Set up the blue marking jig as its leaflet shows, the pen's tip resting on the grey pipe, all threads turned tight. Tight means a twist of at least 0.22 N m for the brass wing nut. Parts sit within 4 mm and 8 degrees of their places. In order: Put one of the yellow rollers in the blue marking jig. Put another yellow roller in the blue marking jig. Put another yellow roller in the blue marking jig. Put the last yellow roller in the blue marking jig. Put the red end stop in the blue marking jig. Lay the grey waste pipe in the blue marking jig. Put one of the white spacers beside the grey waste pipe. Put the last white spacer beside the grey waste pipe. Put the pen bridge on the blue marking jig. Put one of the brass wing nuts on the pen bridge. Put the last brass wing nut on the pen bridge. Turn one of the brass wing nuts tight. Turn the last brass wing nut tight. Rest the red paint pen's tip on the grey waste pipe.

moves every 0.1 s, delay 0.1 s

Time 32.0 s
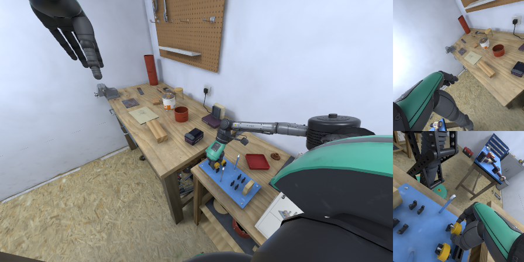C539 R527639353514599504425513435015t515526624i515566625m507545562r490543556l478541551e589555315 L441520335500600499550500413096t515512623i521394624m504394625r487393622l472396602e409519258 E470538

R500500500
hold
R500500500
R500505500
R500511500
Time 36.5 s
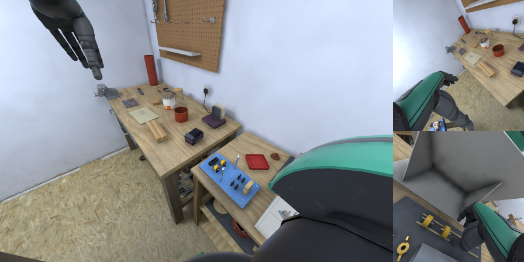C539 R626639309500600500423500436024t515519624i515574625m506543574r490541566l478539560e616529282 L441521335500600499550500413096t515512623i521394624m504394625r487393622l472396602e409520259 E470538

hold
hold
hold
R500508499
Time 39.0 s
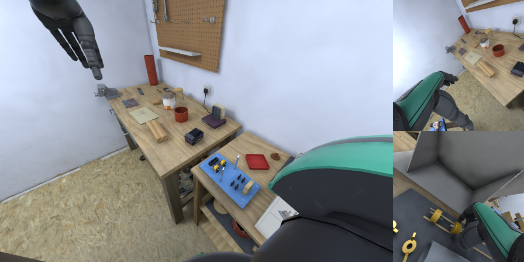C539 R626648309500600499424500435013t515527624i515567625m506544568r490541561l479540555e614535288 L441521335500600499550500413096t515512623i521394624m504394625r487393622l472396602e409520258 E470538

R499498500m500500497r500501497l500501498
R497486501e505492488
R492474503m500500497r500501498l500501498
R476471510498500501500
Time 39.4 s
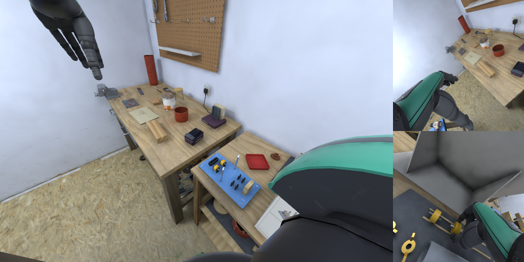C539 R625645309500600499424500435013t515527624i515567625m506544565r490541558l478541552e616531283 L441521335500600499550500413096t515512623i521394624m504394625r487393622l472396602e409520258 E470538

R459475517497500501500
R449481522497500501500m500501499r499501499
R447485524497501502500
R446488525496501502500
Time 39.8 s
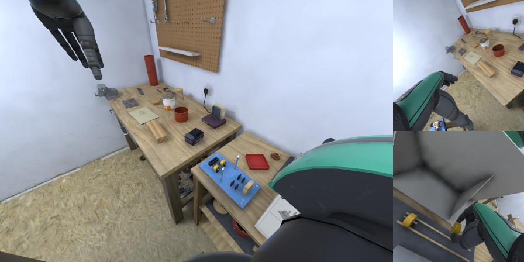C539 R609635317499600496424497435014t515527624i515567625m506544563r490542556l478541551e616528283 L441520335500600499550500413096t515512623i521394624m504394625r487393622l472396602e409520259 E470538

R447489524497500502500
R447490524497500502500
R447489523497500502500
R446490524497501502500
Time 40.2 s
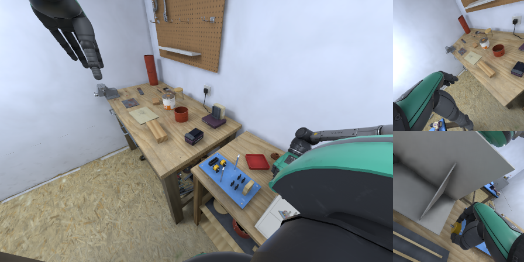C539 R586630326497600491424492436014t515527624i515567625m506545563r490542556l478541551e614532289 L441521335499600499550500413096t515512623i521394624m504394625r487393622l472396602e409520258 E470538

R446492524497501502500
R447499524497500502500
R451507522497500502500
R465519515
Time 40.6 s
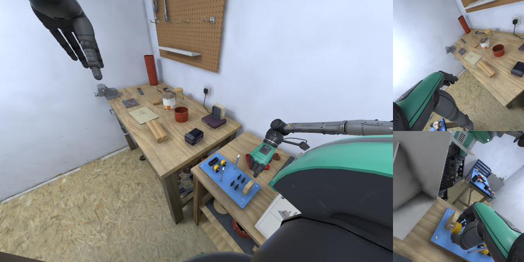C539 R564629336495599486424487437014t515527624i515567625m506545563r490542556l478541551e608540299 L441521335499600499550500413096t515512623i521394624m504394625r487393622l472396602e409520258 E470538

R481525508
R494519502
hold
hold
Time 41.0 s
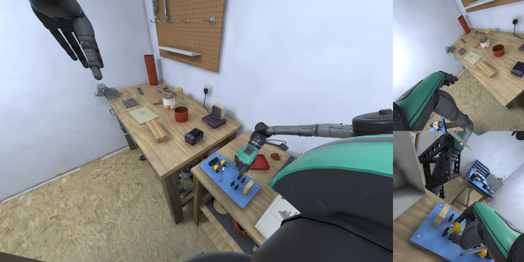C539 R557637339494599485424486437014t515527624i515567625m506545563r490542556l478541551e604545303 L441521335500600499550500413096t515512623i521394624m504394625r487393622l472396602e409520258 E470538

hold
R500501500
R500503500
R500503499
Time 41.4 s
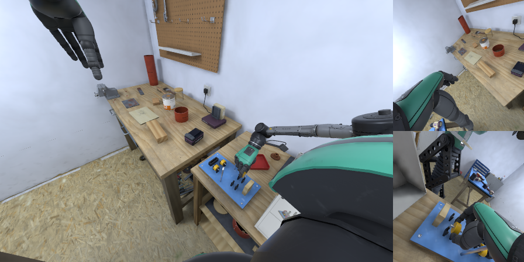C539 R557637339494599485424486437014t515527624i515567625m506545563r490542556l478541551e604545304 L441521335500600499550500413096t515512623i521394624m504394625r487393622l472396602e409520258 E470538

R501503499
R501504500
R500505500
hold
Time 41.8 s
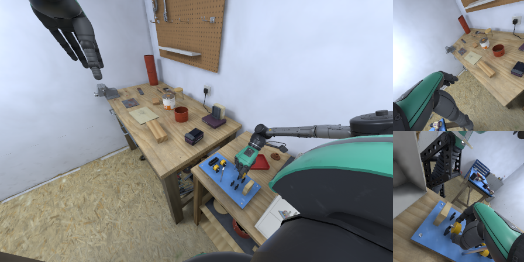C539 R557639339494599485424486437014t515527624i515567625m506545563r490542556l478541551e603546304 L441521335500600499550500413096t515512623i521394624m504394625r487393622l472396602e409520258 E470538

R500501500
R500500500
hold
R500501499
R500506500
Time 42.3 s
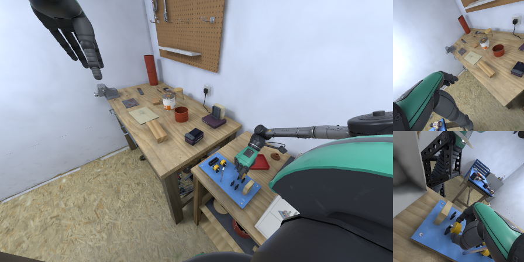C539 R557639339494599485424486437014t515527624i515567625m506545563r490542556l478541551e603546304 L441521335500600499550500413096t515512623i521394624m504394625r487393622l472396602e409520258 E470538

R500511500
R500511500
R500507500t501513497i502487497
R500503500t500504499i500496499
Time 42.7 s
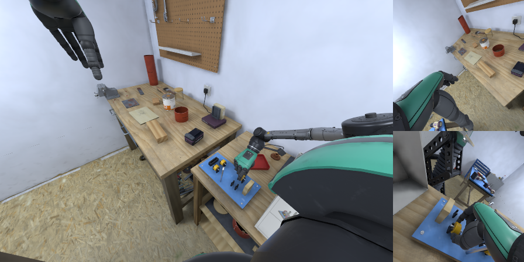C539 R557643339494599485423486437014t515527624i515567625m506545563r490542556l478541551e602548305 L441521335500600499550500413096t515512623i521394624m504394625r487393622l472396602e409520258 E470538

Rt500499500i500501500
R500501500499500500500t500499500i500501500
Rt500498500i500501500
Rt500498500i500502500
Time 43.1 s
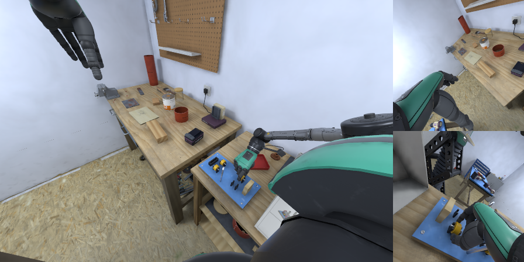C539 R557644339494599485424486437017t515524624i515569626m506545563r490542556l478541551e602549305 L441521335500600499550500413096t515512623i521394624m504394625r487393622l472396602e409520258 E470538

Rt500496500i500503500
Rt500497500m500500501
Rm500499505r500499504l500499504
Rm500498507l500499503
